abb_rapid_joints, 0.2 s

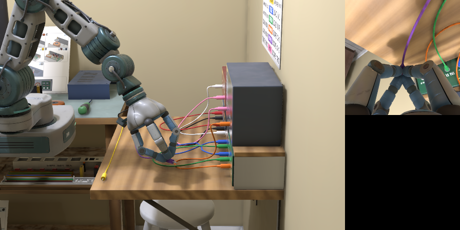R joints 91 -83 15 124 9 9 -20, 497 -287 74, 49 -23 -84, 87 18 46, 3, tips 0 -14 155, 13 0 155, 0 8 152, -9 0 152. Torso joints 551. Base. Camera 567 -1697 604, -4 96 -29, 100 3 -2
MoveAbsJ [91.3,-82.6,15.4,123.5,9.2,9.3,-19.7], vmax, fine, tool0;
g_MoveTo 3.2;
Set_thumb [0.0,-13.9,154.6];
Set_index [13.1,0.0,154.7];
Set_middle [0.0,8.3,152.4];
Set_ring [-8.9,0.0,152.3];
Set_torso [550.8];
Set_base [0.0,0.0,0.0];

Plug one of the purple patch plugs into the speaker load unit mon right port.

MoveAbsJ [92.1,-76.0,19.6,117.6,-1.5,10.3,-30.8], vmax, fine, tool0;
g_MoveTo 0.0;
Set_thumb [0.0,6.1,141.6];
Set_index [-18.6,0.0,130.6];
Set_middle [0.0,-17.3,132.5];
Set_ring [16.7,0.0,132.4];
Set_base [0.1,0.0,0.0];
